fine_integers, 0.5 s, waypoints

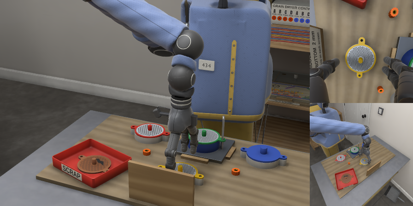R 762 -74 88, 0 0 -100, -97 24 0, 122, tips 0 -73 176, 15 71 178, -15 72 178. Base. Camera 2094 104 874, -90 -17 -41, -18 98 -1
76161,-7372,8752,19340,-24698,-13,12247,0,-7333,17642,1517,7146,17771,-1517,7182,17779,0,0,0

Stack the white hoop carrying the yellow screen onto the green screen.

76308,-7289,4191,19374,-24725,68,12246,0,-7298,17605,1517,7143,17755,-1517,7221,17773,6,0,0
